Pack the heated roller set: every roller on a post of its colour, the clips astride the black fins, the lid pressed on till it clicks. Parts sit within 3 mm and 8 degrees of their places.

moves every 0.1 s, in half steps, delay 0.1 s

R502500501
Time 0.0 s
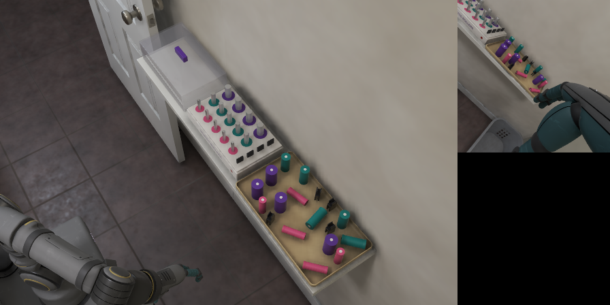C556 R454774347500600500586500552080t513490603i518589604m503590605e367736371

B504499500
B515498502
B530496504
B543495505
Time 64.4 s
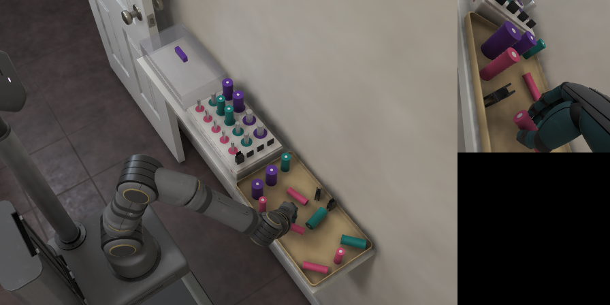C556 R521824408517599500543493590015t513524604i517551605m504552605e438740395

R468430560532516539500
R464440567532516539500
R460448572532516539500
R458454575532516539500
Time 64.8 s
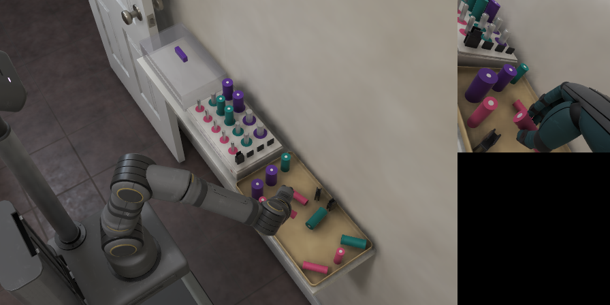C556 R516814415500599514551488585015t513524604i517551605m504552605e434739395

R456460579532516539500
R456464579534516540500
R456470581534516540500
R456474581534516540500
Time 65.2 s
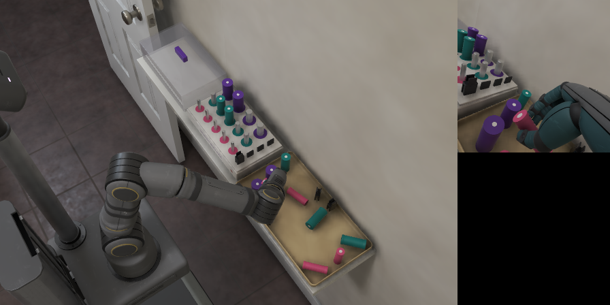C556 R508806429480592533562486577015t513524604i517551605m504552605e432738395

R453478582532516539500
R453480582532516539500
R452484584532516539500
R452486584532516539500
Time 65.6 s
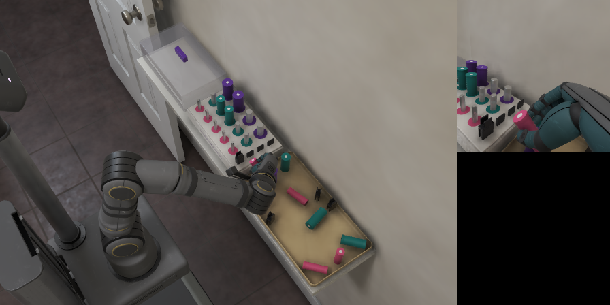C556 R500802442465579550571488569015t513524604i517551605m504552605e429737396

R451490585531516541500
R450492583532516539500
R451498581531516539500
R457502573528514535500
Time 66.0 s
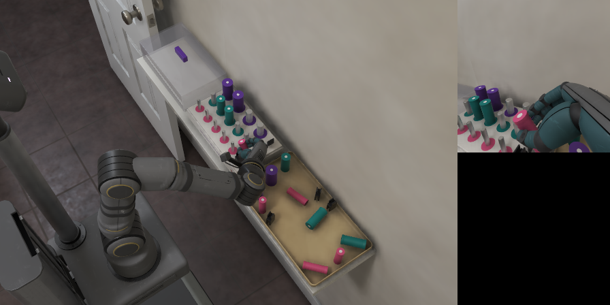C556 R492799456455560566579493561015t513524604i517551605m504552605e427737396

R467512557522512528500
R477518540517508521500
R487516523t502513496i500491497
hold
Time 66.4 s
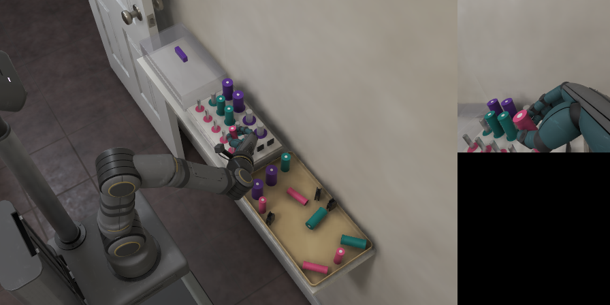C556 R486800466451543576584499555015t513524604i517551605m504552605e427737398

hold
hold
hold
R500502500504500502500
R501502498511500505500
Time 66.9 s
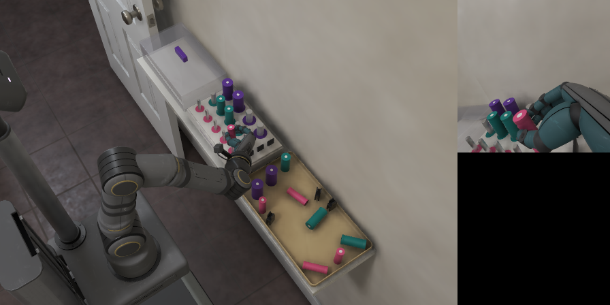C556 R485801467451541577584500554015t513524604i518551605m504552605e428737398

R501504498516500508500
R503506499519500511500
R503506499519500511500
R503506499517500510500
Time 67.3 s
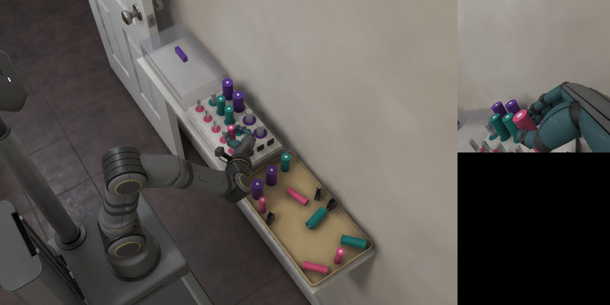C556 R485801467450535579584499554015t513524604i518551605m504552605e430738399

R501506498
R501508498507500503500
R501512498
R503514499
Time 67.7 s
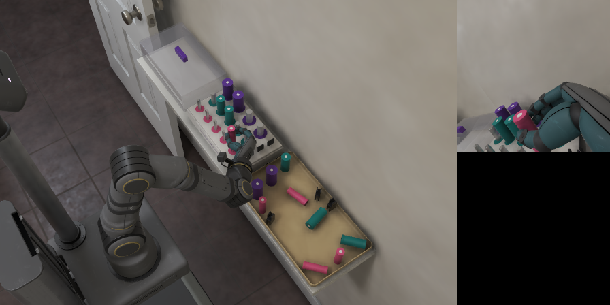C556 R485802467448526581584499554015t513524604i518551605m504552605e434739400

R503516499
R500516500
R500516500
R500516500
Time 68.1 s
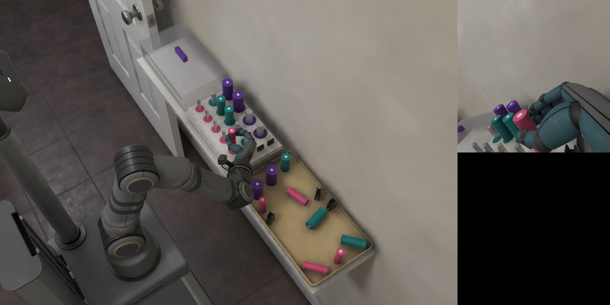C556 R485804467448525582584499554015t513524604i518551605m504552605e436740401

R500516500
R502516501
R502516501
R503516499
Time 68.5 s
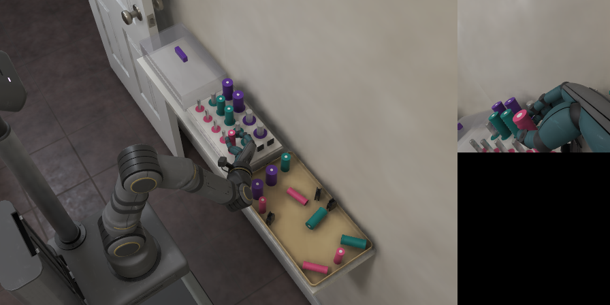C556 R485807467448525582584499554015t513524604i518551605m504552605e437740401

R501514498e508504511
R501516498
R500516500
R500516500
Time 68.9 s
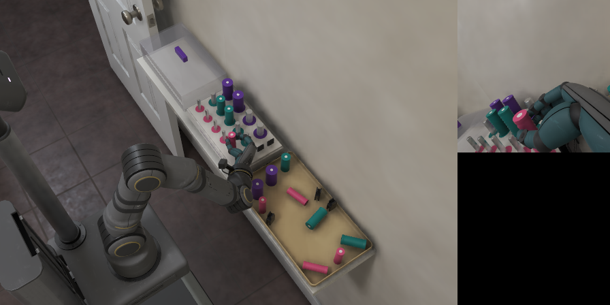C556 R485809467448525582584499554015t513524604i518551605m504552605e439741403

R502514501
R502516501
R502516501
R500512500
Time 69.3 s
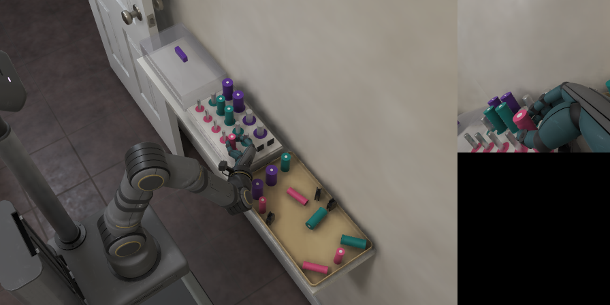C556 R485812467448525582584499554015t513524604i518551605m504552605e441742404

Rm499496499
hold
hold
Rt501512497i500492497
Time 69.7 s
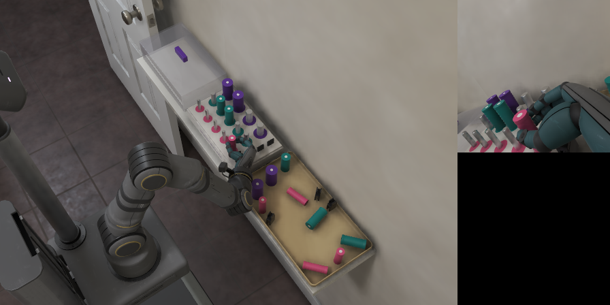C556 R485813467448525582584499554015t513524604i518551605m503552605e442743404

R501498498t501505499i500496499m500498499
R501496498t500499500i500501500m501500500
R499492497m500501500
R500474496496500498500t500499500i500502500m500502500
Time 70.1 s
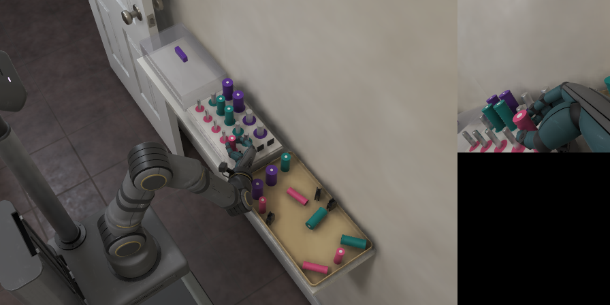C556 R485813467448525582584499554018t513522604i518553605m503553605e442742404

R502454492494500495500t500498500i500502500m500503500
R508450477484498486500t500496500i500504500m500504500
R516462461473494478500t500492500i500509500m500509500
R525476447465492470500t500495500
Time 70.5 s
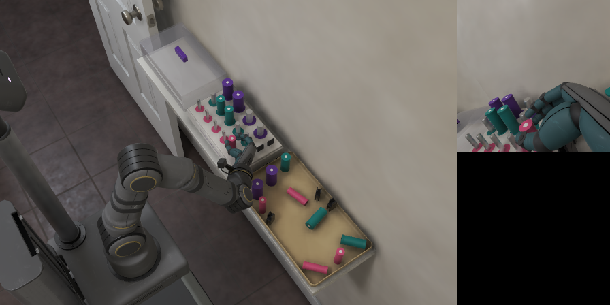C556 R486808465449531580584498555024t513520604i518556605m503557605e437740402

R528486440462492469500
R529492438460492468500
R527496438460492468500
R526498439458492467500
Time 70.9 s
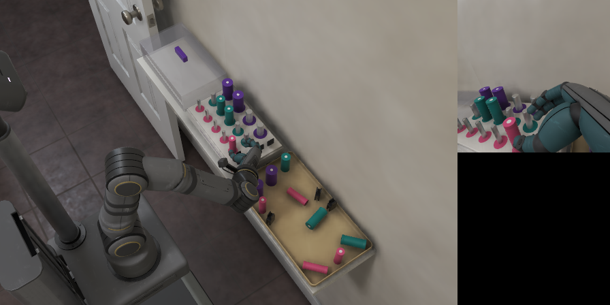C556 R490806456452554569581496559035t513516604i518563605m503563605e431738398

R526500439458492467500
R528500440459492465500
R528502440459492465500
R526504439458492467500
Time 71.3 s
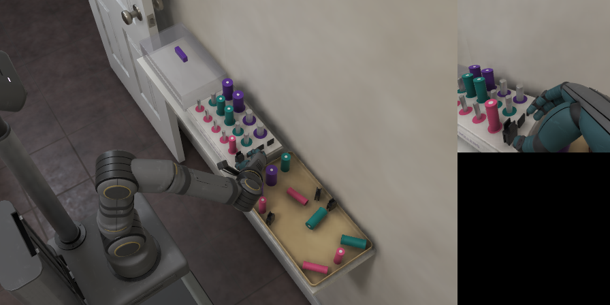C556 R493807448460573556578495563035t513515604i518563605m503563605e426737396

R525506441458492467500
R525508441458492467500
R524510443460492468500
R524512443460492468500
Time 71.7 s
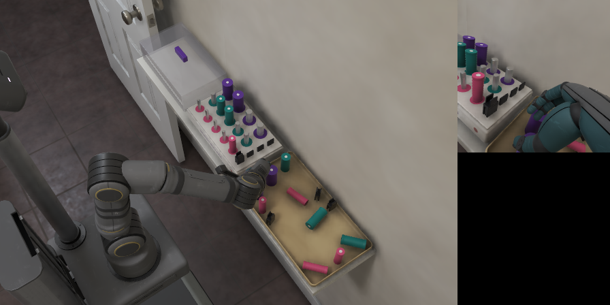C556 R498808437475591534574495567035t513515604i518563605m503563605e422736394

R524516445460492468500
R522518448460492468500
R519522454463492470500
R515522463470492475500
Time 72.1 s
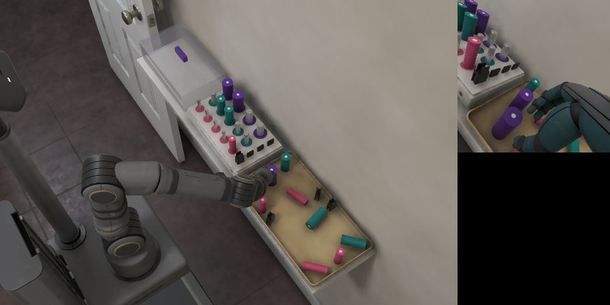C556 R502811428490599513570498571035t513515604i518563605m503563605e419736393

R509522476477494483500
R507516486485496489500
hold
hold
